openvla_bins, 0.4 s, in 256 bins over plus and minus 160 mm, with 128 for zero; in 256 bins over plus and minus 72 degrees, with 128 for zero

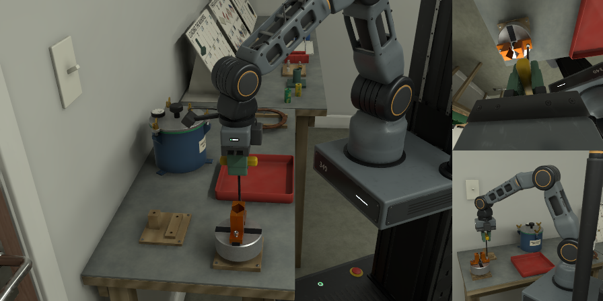R 25 32 924, 3 87 49, 13 -49 86, 15. Base. Camera 679, -4 -87 -48

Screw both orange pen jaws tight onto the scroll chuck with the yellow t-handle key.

128 133 131 128 128 128 1 128 128 128
